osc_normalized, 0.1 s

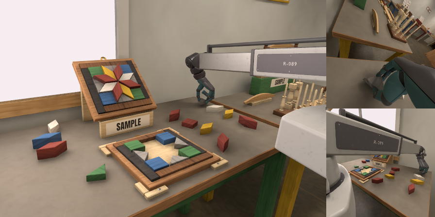R 808 -27 873, 8 15 -99, -43 -89 -17, 27, tips 15 24 121, 25 67 123, 6 65 122, -8 29 68, -17 30 59. Base. Camera -277 717 1281, 85 -39 -34, -40 -91 5

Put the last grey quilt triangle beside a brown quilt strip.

[-0.064, 0.015, 0.046, 0.000, 0.000, -0.060, 0.75, 0.000, 0.000, 0.000, 0.000, 0.000, 0.000, 0.000, 0.000, 0.000, 0.000, 0.000, 0.000, -0.001, 0.006, -0.008, 0.000, 0.000, 0.000]
